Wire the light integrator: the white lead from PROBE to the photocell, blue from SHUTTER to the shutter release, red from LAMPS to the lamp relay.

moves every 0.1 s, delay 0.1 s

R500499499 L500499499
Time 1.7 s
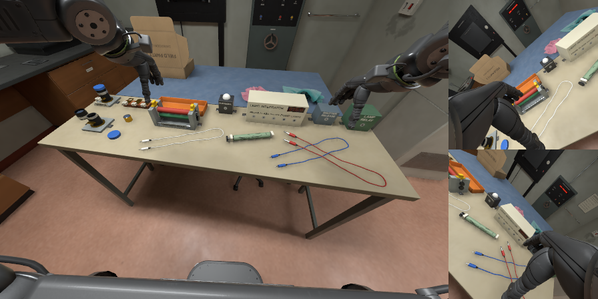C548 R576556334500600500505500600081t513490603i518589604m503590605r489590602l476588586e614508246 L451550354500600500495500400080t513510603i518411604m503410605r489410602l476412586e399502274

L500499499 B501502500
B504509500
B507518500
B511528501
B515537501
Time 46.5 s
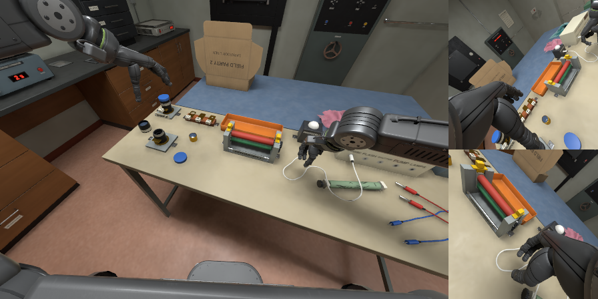C548 R567599327494598481512520597023t513521605i520557605m505557605r492533555l482533550e622538263 L451550354508600504435509425080t513510603i518411604m503410605r489410602l476412586e388517276

hold
hold
hold
B500499499
B499493494
R500500499 B498481484
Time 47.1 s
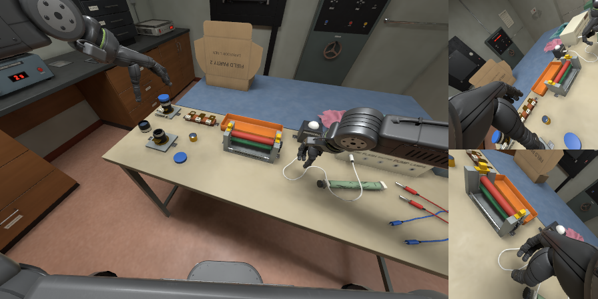C548 R566598327493598480512520597023t513521605i520557605m505557605r492533555l482533550e623538262 L451550354508600504435509425080t513510603i518411604m503410605r489410602l476412586e388517276

B496467473
B494455463
B493446455
B492440451
B492439450
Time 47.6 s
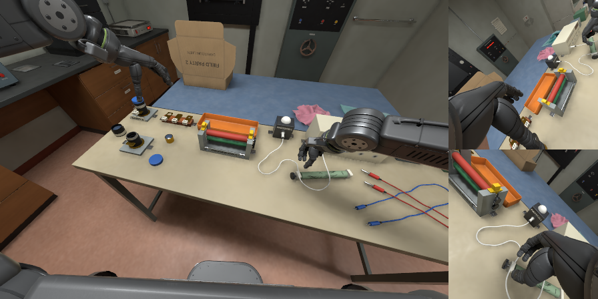C548 R567599326493598480512521597023t513521605i520557605m505557605r492533555l482533550e624538261 L452550354508600504435509425080t513510603i518411604m503410605r489410602l476412586e389517276

B491442451
B492448455
B494456463
B496468473
B498481484
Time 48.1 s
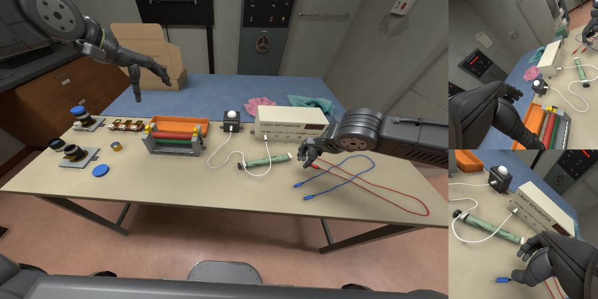C548 R565599327493598480512520597023t513521605i520557605m505557605r492533555l482533550e621538263 L451550354508600504435508425080t513510603i518411604m503410605r489410602l476412586e386517276

hold
hold
hold
hold
hold
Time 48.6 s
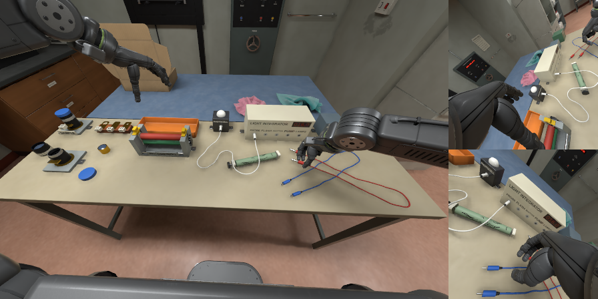C548 R566598327494598480512520597023t513521605i520557605m505557605r492533555l482533550e623538262 L451551354509600504435509424080t513510603i518411604m503410605r489410602l476412586e388518276

hold
hold
hold
hold
hold
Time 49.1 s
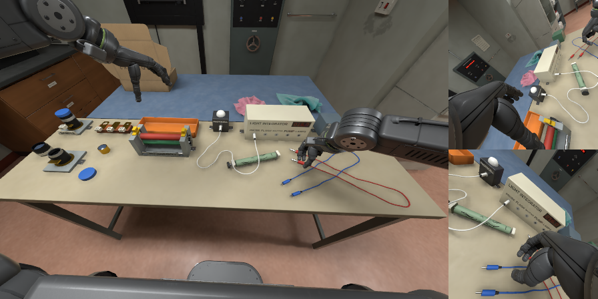C548 R566599327493598480512520597023t513521605i520557605m505557605r492533555l482533550e622538262 L451550354508600504435509425080t513510603i518411604m503410605r489410602l476412586e387517276

hold
R501506499502495500500
R500512499504490500500
R501518499507482500500e507518489
R501519499510476501500
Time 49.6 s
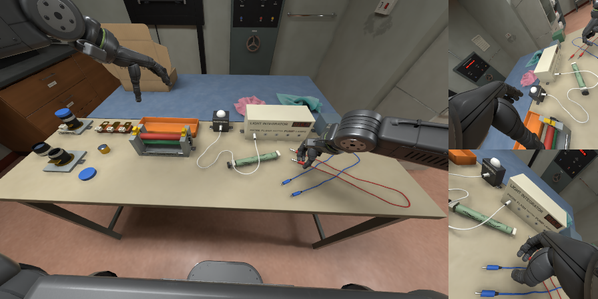C548 R566600327494598481508519598023t513521605i520557605m505557605r492533555l482533550e623539262 L451550354508600504435509425080t513510603i518411604m503410605r489410602l476412586e388517276

R501520498512472502500
R501519497512470503500
R500519497511472503500
R499518497510476503500
R497520497507483503500
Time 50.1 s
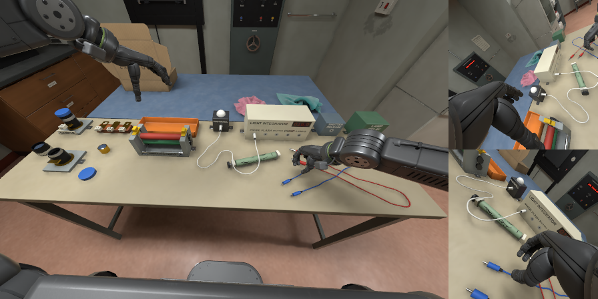C548 R566608327496600493472505596023t513521605i520557605m505557605r492533555l482533550e626546255 L451550354508600504435509425080t513510603i518411604m503410605r489410602l476412586e388517276

R496521497504489502500
R496516497
hold
hold
hold
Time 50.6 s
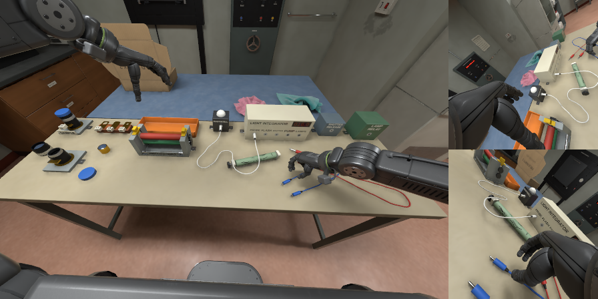C548 R565615326495600499457499590023t513521605i520557605m505557605r492533555l482533550e626549253 L451550354508600504435509425080t513510603i518411604m503410605r489410602l476412586e388517276

hold
R497508498
R495516496501501500500
R493524496
R494526496
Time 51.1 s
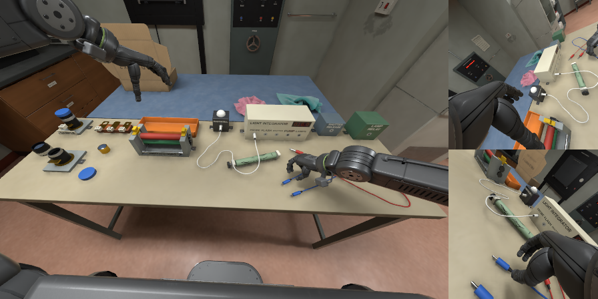C548 R564618326495600499458498591023t513521605i520557605m505557605r492533555l482533550e626549254 L451550354508600504435509425080t513510603i518411604m503410605r489410602l476412586e388517276

R495524497
R498520497
R499513498
hold
hold
